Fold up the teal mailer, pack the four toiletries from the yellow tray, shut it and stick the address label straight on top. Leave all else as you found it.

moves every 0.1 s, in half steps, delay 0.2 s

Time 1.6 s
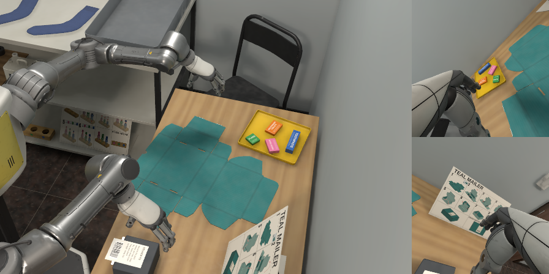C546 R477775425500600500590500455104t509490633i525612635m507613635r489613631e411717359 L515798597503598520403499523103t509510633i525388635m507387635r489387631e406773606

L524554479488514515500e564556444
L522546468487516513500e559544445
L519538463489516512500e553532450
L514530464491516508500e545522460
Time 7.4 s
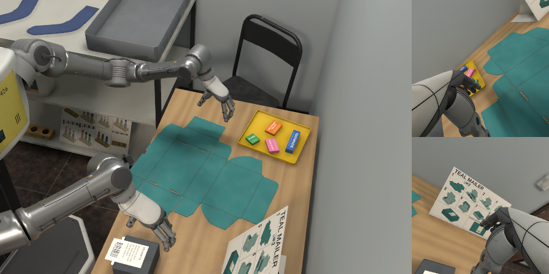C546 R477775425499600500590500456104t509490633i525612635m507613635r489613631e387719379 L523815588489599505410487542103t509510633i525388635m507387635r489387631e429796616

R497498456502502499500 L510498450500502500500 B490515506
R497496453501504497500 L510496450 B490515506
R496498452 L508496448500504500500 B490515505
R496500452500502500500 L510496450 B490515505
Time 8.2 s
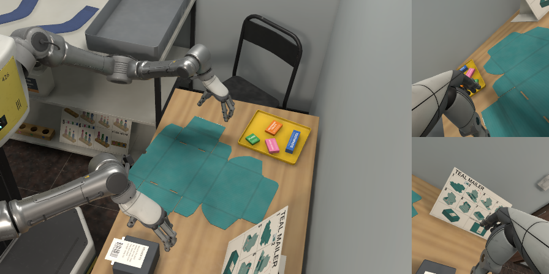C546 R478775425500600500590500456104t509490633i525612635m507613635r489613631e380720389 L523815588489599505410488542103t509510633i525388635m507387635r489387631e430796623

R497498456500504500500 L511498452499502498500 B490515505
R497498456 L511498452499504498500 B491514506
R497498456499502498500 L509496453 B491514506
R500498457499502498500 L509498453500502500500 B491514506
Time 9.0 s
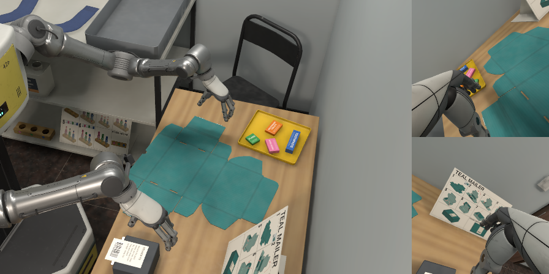C546 R478775425500600500590500456104t509490633i525612635m507613635r489613631e374721401 L523815588489599505410487542103t509510633i525388635m507387635r489387631e431795628

R499500460 L510500454 B491513505
R497498461500502500500 L510498457499502498500 B491513505
R497496461499502498500 L506496459499502498500 B492513505
R498498465499502498500 L507496461 B492512505
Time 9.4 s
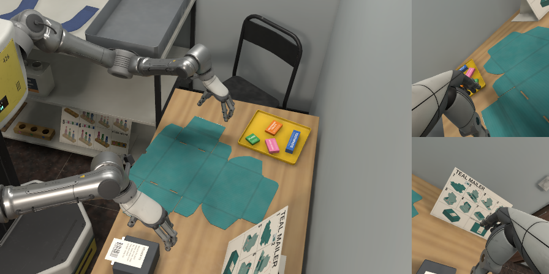C546 R478775425499600500590501457104t509490633i525612635m507613635r489613631e372722407 L523815588489599505410487542103t509510633i525388635m507387635r489387631e431793629

R498498465 L509498463500502500500 B492512505
R498498465500502500500 L507498461 B492511504
R498498465 L506498462499502498500 B493511504
R497498468500502500500 L507498464 B493511504
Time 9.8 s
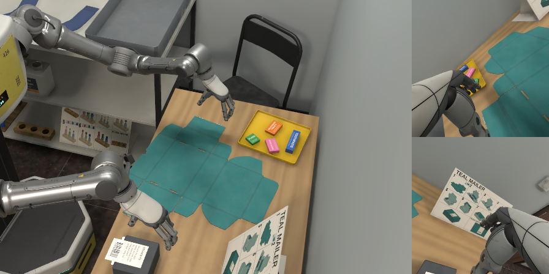C546 R478775425500600500590500457104t509490633i525612635m507613635r489613631e370723413 L523815589488599505410487542103t509510633i525388635m507387635r489387631e431792631

R499498470 L508498466500502500500 B493511504
R498498472499502498500 L507498468 B493510504
R498498472 L507496471 B493510504
R498498472500502500500 L504498471499502498500 B494509504
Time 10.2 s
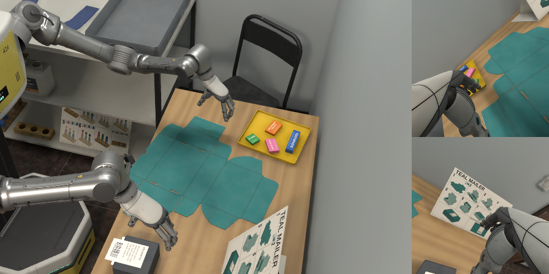C546 R478775426500600500590500457104t509490633i525612635m507613635r489613631e369723418 L523815589488599505410487542103t509510633i525388635m507387635r489387631e431790632

R498498475 L504498471 B494509503
R499498477 L506500474 B494508503
R498498475 L505500475 B494508503
R498496479499502498500 L503496476500502500500 B495507503
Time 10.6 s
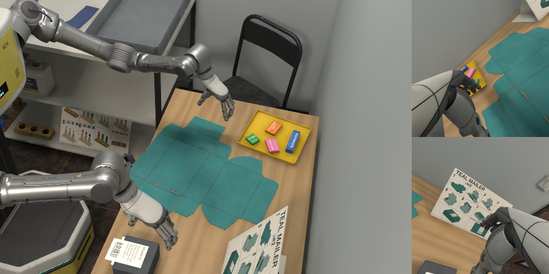C546 R478775426500600500590501457104t509490633i525612635m507613635r489613631e368724423 L523815589489599505410488542103t509510633i525388635m507387635r489387631e431789633

R498496479 L504496478 B496507503
R498498482 L504498481 B496507503
R499498484 L503500483 B496506502
R498496487500502500500 L503498483 B496505502
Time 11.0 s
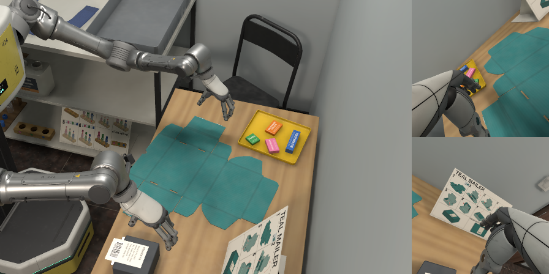C546 R478775426500600500590500457104t509490633i525612635m507613635r489613631e368725426 L523815589488599505410487542103t509510633i525388635m507387635r489387631e430787634

R497496488 L502496484 B496505502
R497498488 L501498487502502499500 B497505502
R498498489 L500498490 B498504502
R499498491 L502498492 B498503501
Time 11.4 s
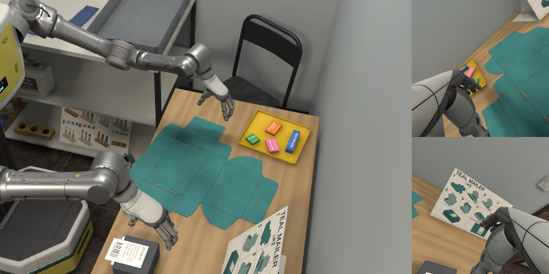C546 R478775426500600500590500457104t509490633i525612635m507613635r489613631e368725429 L523815589489599505410488542103t509510633i525388635m507387635r489387631e430786634

R500498493 L502498492 B498503501
R498496494 L499498491 B498503501
L499498496
R498498501 L499498498 B499501500
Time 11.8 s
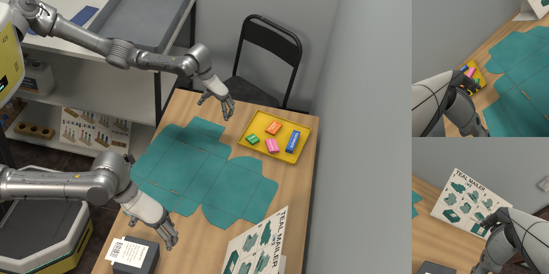C546 R479775426500600500590500457104t509490633i525612635m507613635r489613631e368725431 L523815589489599506410488542103t509510633i525388635m507387635r489387631e430785634

R497498499
R497498499
L498498501
hold
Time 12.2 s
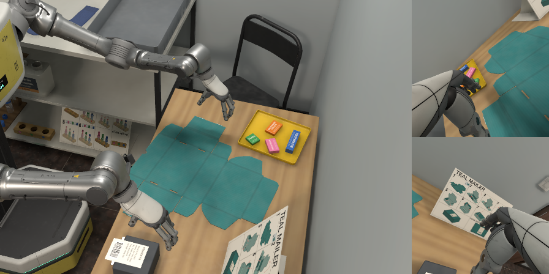C546 R478775426500600500590500457104t509490633i525612635m507613635r489613631e368725431 L523815589489599506410488542103t509510633i525388635m507387635r489387631e430785634

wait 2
R498492504 L497492502
R497480502e508486504 L497480502e504478495
R497468502e509474503 L499470503e503464493
R497468502e511474505 L498470504e503464493
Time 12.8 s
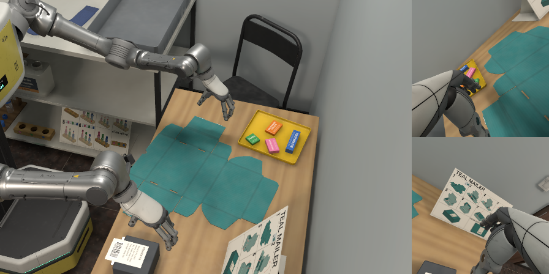C546 R478774426500600500590500457104t509490633i525612635m507613635r489613631e368724431 L523814589489599506410488542103t509510633i525388635m507387635r489387631e430784634

R498482504 L497484502e503480493
hold
hold
hold
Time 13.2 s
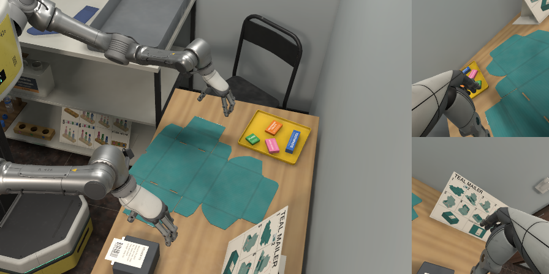C546 R478769426500600500590500457104t509490633i525612635m507613635r489613631e368720431 L523810589489599506410488542103t509510633i525388635m507387635r489387631e430780634

hold
hold
R498496504502500499500
R501500509505504497500
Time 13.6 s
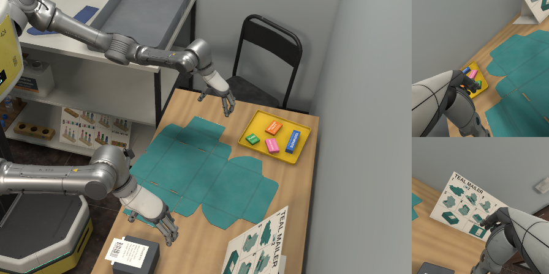C546 R478769426500600500590500457104t509490633i525612635m507613635r489613631e368720431 L523810589489599506410488542103t509510633i525388635m507387635r489387631e430780634

R504502517512508492500
R507502524519512489500
R511502531527516486500
R514502539535520481500
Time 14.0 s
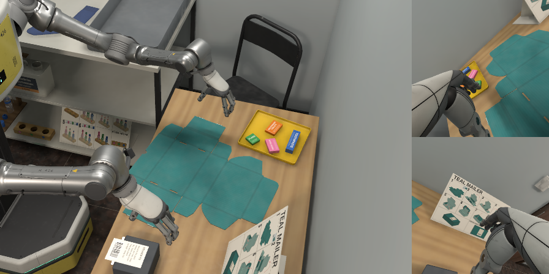C546 R479770428504600507589500453104t509490633i525612635m507613635r489613631e367721431 L523810589489599506410488542103t509510633i525388635m507387635r489387631e430780634

R516498542543524478500
R518492544552528477500
R517486546561534476500
R516480545570538474500
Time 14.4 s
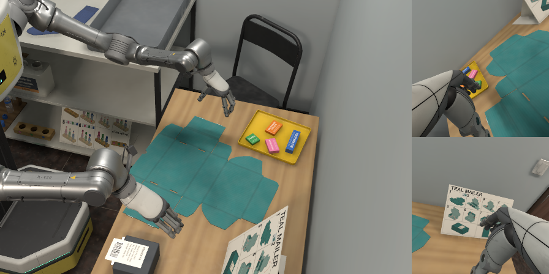C546 R484770437520593532580503440104t509490633i525612635m507613635r489613631e365727429 L523810589489599506410488542103t509510633i525388635m507387635r489387631e430780634

R515470540578540476500
R514460534587544475500e481554494
R514452527595546476500
R511442519605544477500
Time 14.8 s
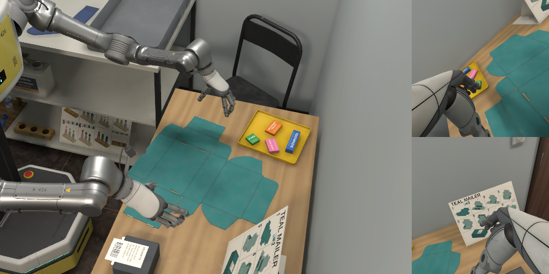C546 R489764447548560564563528427104t509490633i525612635m507613635r489613631e360735427 L523810589489599506410488542103t509510633i525388635m507387635r489387631e430780634

R511430512614544476500
R511422505626542475500
R513418498637540474500
R515422490649536474500
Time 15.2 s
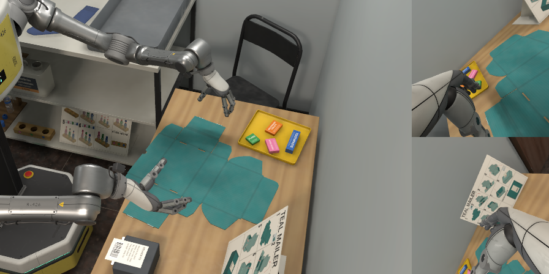C546 R493748450576494565549572450104t509490633i525612635m507613635r489613631e355745426 L523810589489599506410488542103t509510633i525388635m507387635r489387631e430780634

R518436480661534473500
R520462472670532476500
R520498469672530480500
R518540476668530485500
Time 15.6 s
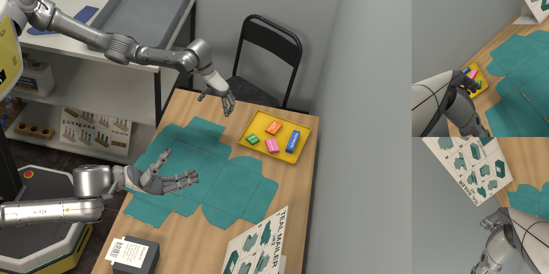C546 R497731443580440499558576529104t509490633i525612635m507613635r489613631e358757430 L523810589489599506410488542103t509510633i525388635m507387635r489387631e430780634

R515582487663532491500e549570554
R512614507656534495500e551564557
R504636531648538501500e547556558
R494648555637540509500e543548556
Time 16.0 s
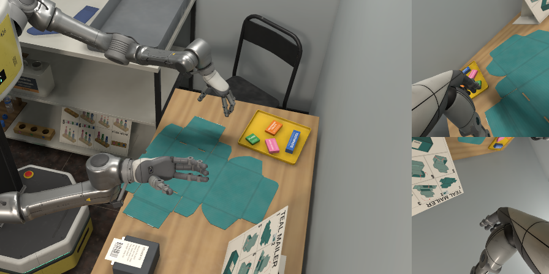C546 R500745435566487426574502567104t509490633i525612635m507613635r489613631e367769439 L523810589489599506410488542103t509510633i525388635m507387635r489387631e430780634

R484650576624540515500e539542553
R475642595612540518500e535538551
R466628603599542525500e534532550
R459612607584540528500e532526546
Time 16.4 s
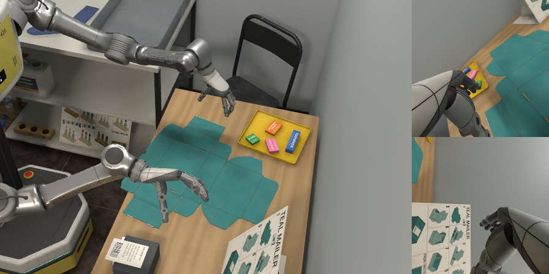C546 R497780446542565436590462520104t509490633i525612635m507613635r489613631e373779449 L523810589489599506410488542103t509510633i525388635m507387635r489387631e430780634

R454592606569536530500e528522544
R453576598556532529500e524520539
R454558589545528527500e521516534
R458546577537524526500e519512531
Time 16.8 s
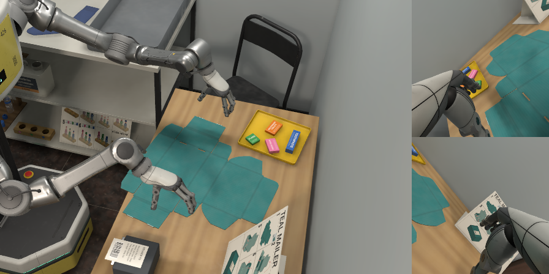C546 R487804470511597478595483475104t509490633i525612635m507613635r489613631e377785458 L523810589489599506410488542103t509510633i525388635m507387635r489387631e430780634

R465532562527518522500e518506526
R473520545518512516500e514504520
R483510528510508510500e512502514
R491504511
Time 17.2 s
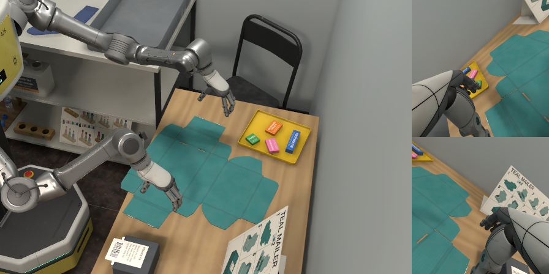C546 R478814486492600502591508459104t509490633i525612635m507613635r489613631e379787462 L523810589489599506410488542103t509510633i525388635m507387635r489387631e430780634

R495500503501500502500
hold
R498496501500500500500
hold
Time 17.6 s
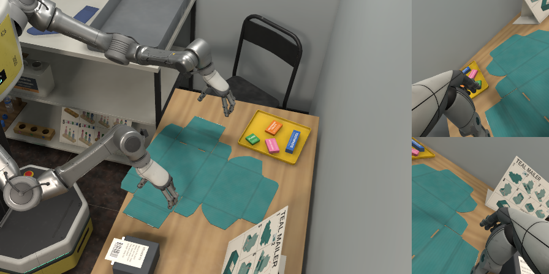C546 R476816489489599505589512457104t509490633i525612635m507613635r489613631e380788463 L523810589489599506410488542103t509510633i525388635m507387635r489387631e430780634

R500500500t500501500i500498500r500497500 L497504499t500499500i500502500r500503500
R500506500t500508502i500496501m500497500 L499516496t500492502i500504501m500502500
R501510502t500502500i500499500m500499500r500499500 L500526493500502500500t500498500i500501500m500501500r500501500
R501514502t500503500i500497500m500496500r500497500 L501530494t500497500i500503500m500505500r500503500
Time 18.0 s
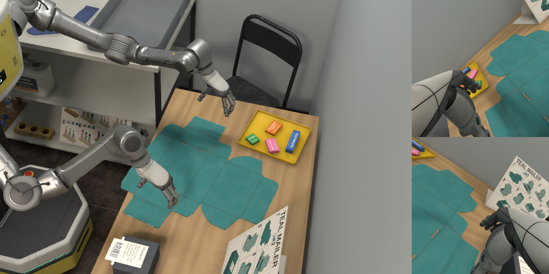C546 R476816489489599505589512457104t509491633i525611635m507613635r489611631e380788463 L523811589489599506410488542103t509509633i525389635m507387635r489388631e430780633

R501526502t501503500i500495500m500495500r500495500 L501542494499502498500t500497499i500505500m500505500r500505500
R501544502 L501558494i500505500m500505500r500505500
R499562503t500504500m500499500r500497500 L499572496t500497500i500502500m500501500r500503500
R498574501t500512501i500494501m500497500 L498578497t500487501i500507501m500505500
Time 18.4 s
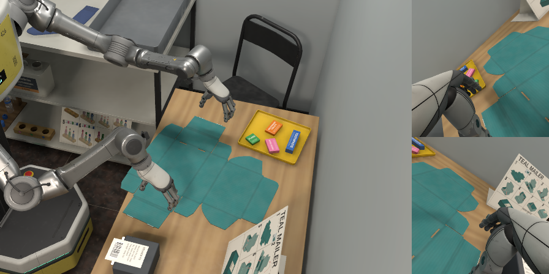C546 R477821489489599505589512457094t510496634i525605636m506607635r489607631e379790465 L524819587489599505411488543093t510503634i525395636m506393635r489393631e428783631

R497572499t500499500i500499500m500499500r500499500 L497574499t500500501i501500500m500502500r500501500
R497558499t500503500i500498500m500498500 L497558502t500502500i500499500
R498540501t499495499i500503499 L497540502t499506499
R497526502 L498526501
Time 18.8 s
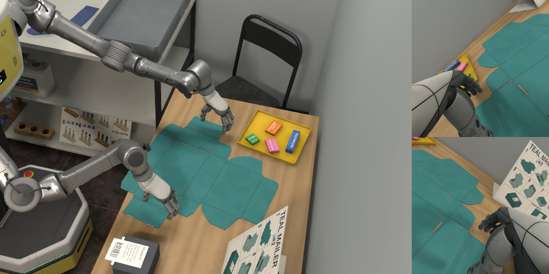C546 R477836489489599505589513457086t510502635i525602636m506605635r489605631e376795468 L524836587489599505411488543084t511498635i525398636m506396635r489395631e426786629

R498516501 L497516499
hold
R496508501t500499500 L496504501
hold
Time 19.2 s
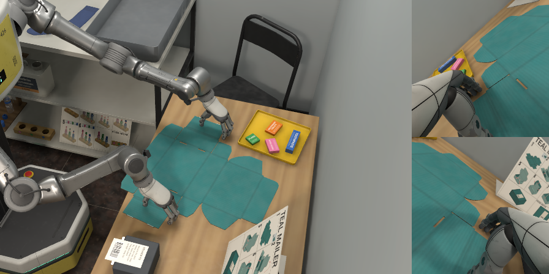C546 R477840489490599505589511457089t510499634i525604635m506604635r489605631e375796469 L524840587490599505411489543089t510502634i525396636m506396635r489395631e425787628

Rm500500501
R496506505 L493502500
R495504511e507494503 L486502497
R492504517m501500502 L481500494
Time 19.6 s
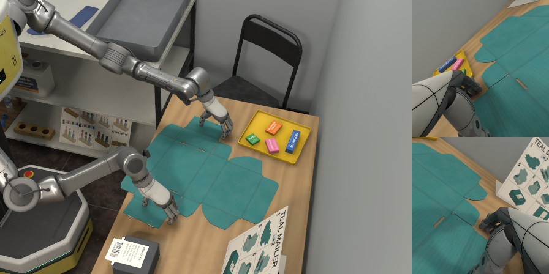C546 R477841489491599504589510456090t510498634i525604635m506604634r489605631e375797469 L524840587491599505410489543089t510502634i525396636m506396635r489395631e425787628

R492502520 L479500495m501500501
R486502519m502498502 L468500500
R479504515m502496501 L453500510499498503500m501501501
R467504513502498503500 L437500521499496503500m501502501
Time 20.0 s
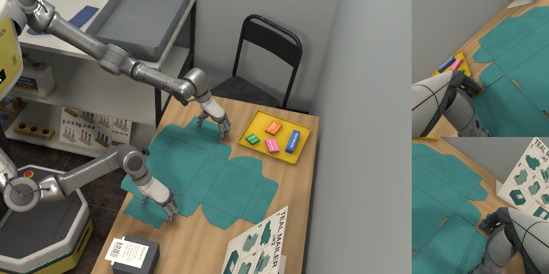C546 R476840491491599504589510456092t510498634i525604635m506607635r489605631e375796469 L522840586491599505410489543090t510502634i525396636m506394635r489395631e423789629

R460506513502496503500m501494501 L427500528499494503500m501503501
R456504513502494503500m500494501 L425500532501492504500m500503500
R454504514503492505500m499493501 L426502533501490504500i500501500
R459506518503490505500i500499501m499493500 L429502538502488503500
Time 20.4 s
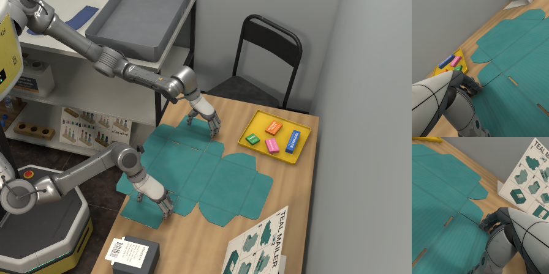C546 R470840494491600504590510458092t510498634i525605635m508607636r489605631e370800467 L508840590491599504409490540090t510502634i525395636m507395636r489395631e412802640

R462506523501486504500 L430500543501486502500
R466506528501484504500 L436500544499486503500
R472504534502484503500 L443500541501488504500m499501500
R481504532502484503500 L450500537502490503500
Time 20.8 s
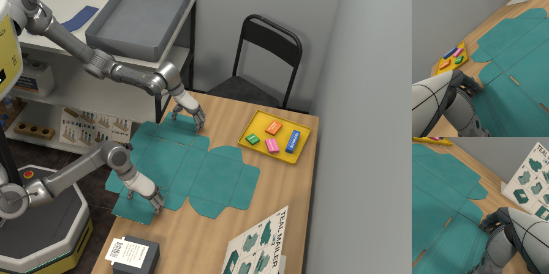C546 R463840497490599504593510464090t510498634i525604636m507604635r489605631e365801465 L495840596490599504406490533089t510502634i525396635m507396636r489395631e403809646

R488504528501486504500 L460500530501490502500
R497492517503492505500t500501500i501501500m500499500r500499500e511490495 L477488523
R507468500508496504500i501500500m500501500 L497468514m500500499
R514456485514500503500t500502500i501499500m500500499r500497500 L503454493t500499500m500500499r500502500e526484499
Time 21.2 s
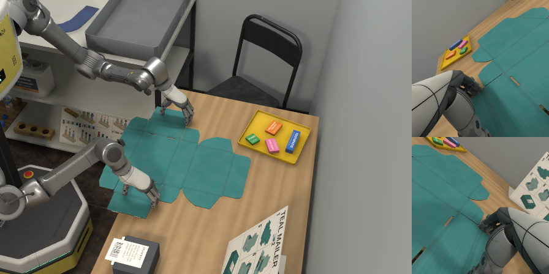C546 R459840504489599502596511475089t510498634i524603636m506602636r489605631e364802465 L484840604489599502404489524089t510502634i525396636m506397636r489395631e393814652

R514462481526504502500t500503501i500500499m500499500r500498500 L494456466500500500500t500494501i500503500m500501500e523488484
R511478480533506502500t500514501i500494501m500495500r500497500 L477468441501500497500t500498500i500501500m500502501
R512488482536506502500t500502500i500499500m500498501 L467482426499500496500t500497500i500504500m500503501r500503500
R512492485536506502500t500500499i500497500m500497500r500496500 L462490422499500496500t500497500i500504500m500504500r500505500
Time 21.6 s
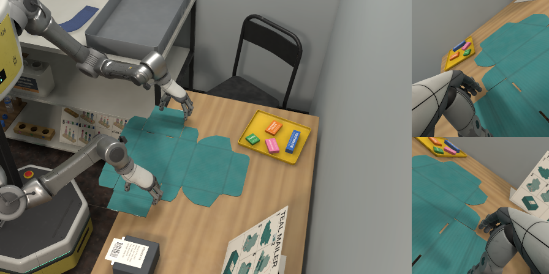C546 R462833502487598516596516476085t510501634i525603636m506601635r489602631e365799461 L483832601489599502404489524085t510499634i525398636m506398635r489397631e396812649

R512496485534506501500t500497499m500499500 L462492422i500504500
R510498486534508501500t500501499i500498499m500497499r500496500 L460494420498500497500t500488501i500505501m500503500r500505500
R511500488536508502500i500497500m500498500 L462494419498500497500t500501500i500501500m500501500r500501500
R511500488534506501500t501503500i500496500m500496500r500497500 L460494420499500496500t500499500i500503500m500504500r500504500
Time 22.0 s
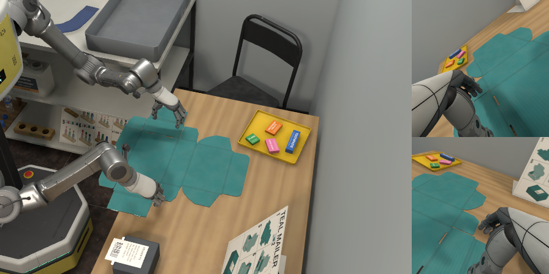C546 R465832500487590542594525477079t511504634i525599636m506598635r489599631e363799460 L476830584492600502403492524078t511496634i525402636m506402635r489401631e394815639

R511500488534506501500t500508500i500496500 L460492420499500496500t500501499m500504500e506498467
R509500489534506501500t501519499i499490500m500494499r500496500 L462492422498500497500i500503500m500505500r500505500e519490482
R509500489533506502500t500502500i500499500m500498500r500497500 L463494424498500497500t500498500i500503500m500504500r500504500e527484486
R509500489534508504500t500498500i500498500m500497500r500496500 L462494422498500497500t501496500i500504500m500505500r500505500e525484476
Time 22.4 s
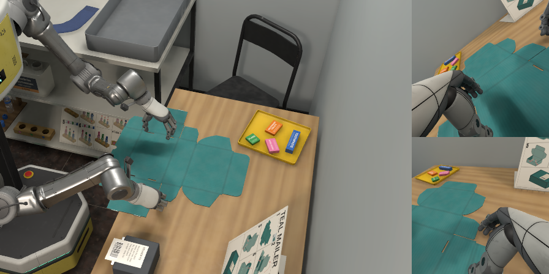C546 R468832498487575564593532481068t512510634i525594635m506594635r489595631e362800461 L468829566496600502403496524071t511493634i525405636m506406635r489406631e395815632

R510500490536508502500 L462492422498500497500e530478477
R509502492534506501500t500500501i500496500m500497500r500497500 L462498427498502497500t501496500i500504500m500504500r500504500e530478477
R510502490533506502500t500506500i500498500m500499500 L465508434498502497500t501496500i500504500e529480478
R510502490533506502500t500501500m500499500 L473522450t500499500i501500500m500501500e519486485
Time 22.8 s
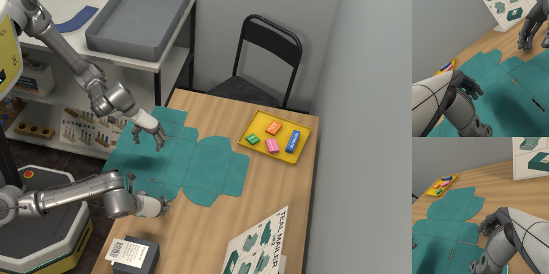C546 R470831496489556582591539486063t512512634i525591636m506590635r489591631e363801462 L461828549499600501403499523062t512489634i524409636m506411635r489411631e401811627

R509502492534506501500t500502500i500497500m500497500r500497500 L487538477t501489499i500505499m500504499e503498498
R507500495527506501500t500509499i500493500m500496500 L495538496t500499500i500501500m500501500e493506505
Rt500501500i500499500m500499500r500499500 L498520504t500495500i500503500m500502500
Ri501500500m500499500r500499500 L499502503t499504500i500499500m500499500
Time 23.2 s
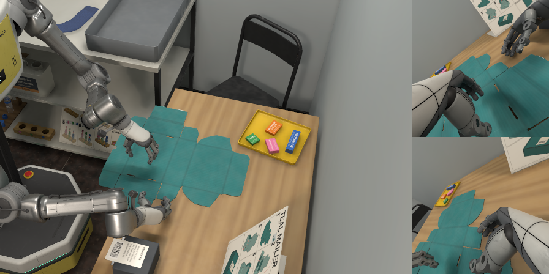C546 R473832494492533594590543492057t513515634i525588636m506588635r489588631e366801465 L456834540500600500403500524052t513482634i525413635m506414635r489413631e402811626

Ri500502500 Lt500502500
hold
Rt500499500
hold
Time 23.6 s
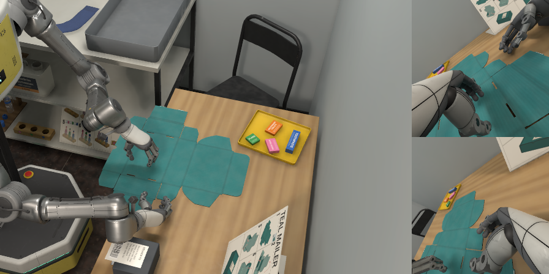C546 R473831494493531595590544492054t513516634i525586636m506586635r489587631e366801465 L457835540500600500403500524054t513484634i525413635m506414635r489413631e402811626

L501498504
hold
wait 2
L496512498
L494524495499498498500
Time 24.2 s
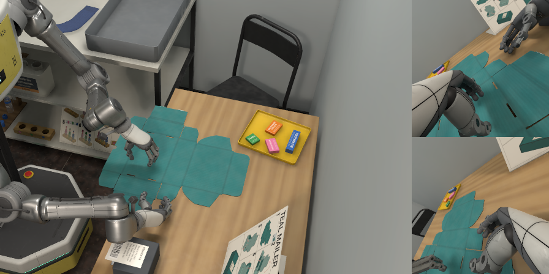C546 R473831494493531595590544492055t513516634i525586636m506586635r489587631e366801465 L457835540500600500403500524054t513484634i525413635m506414635r489413631e402811626

L492524496498498494500
L492518498498500487500
L491510501494500477500
L491504504493500471500
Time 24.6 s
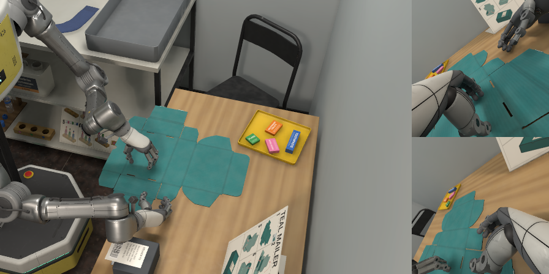C546 R473831494493531595590544492055t513516634i525586636m506586635r489587631e366801465 L456840539503600499403503523054t513484634i525413635m506414635r489413631e399813626

L489504505491500470500
R498498504 L488504503490500468500
L488506503490500468500e479512526
R501498504 L491506504491500470500t500501500
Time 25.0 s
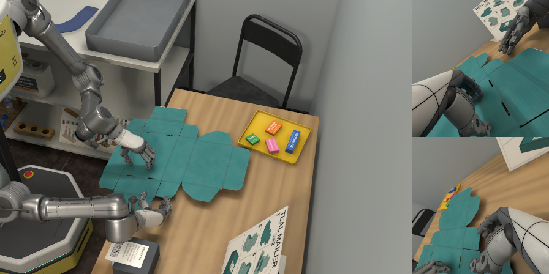C546 R473831494493531595590544492055t513516634i525586636m506586635r489587631e366801465 L455841539523597495406524523054t513484634i525413635m506414635r489413631e394816631

R510502518 L493504505494500480500
R519506535 L497502502
R522506553 Li500501500
R518500563
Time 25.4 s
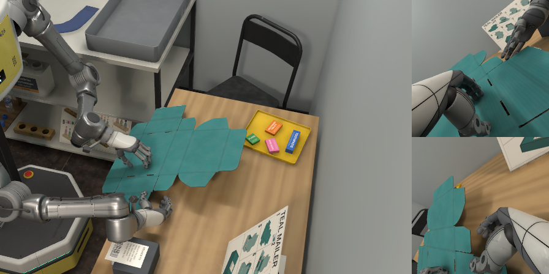C546 R474832497493531595590544493055t513516634i525586636m506586635r489587631e368801467 L454841539540591490411541521054t513484634i525413635m506414635r489413631e391818635

R517496568500500500500 Lt500502500
R516496569
R516498569
R514498563 L501500502501500502500
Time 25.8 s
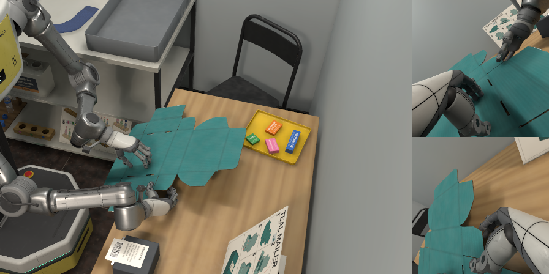C546 R479833510492531595590544493055t513516634i525586636m506586635r489587631e371803474 L454841539540591490411541521054t513484634i525414635m506414635r489413631e391818635

R507498539 L506500501505500514500t500502501
R502498513 L507498500508500526500
L509498499509500530500
L509502499508500533500
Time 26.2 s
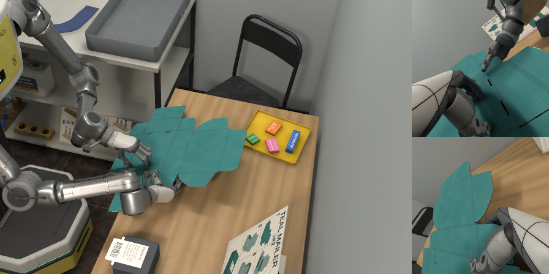C546 R481832520493531595590544493055t513516634i525586636m506586635r489587631e372804478 L454841539533594492409534522054t513485634i525414635m506414635r489413631e393817632

L509506499508500533500t500499500e530480473
R497494502498500501500i501498500 L509512499509500535500i500499501m501499501e532476473
R492486506493496507500 L507518500510500537500e540472477
R486478507488492511500i502495500 L507524500511500534500i501498501m501498501e546468483
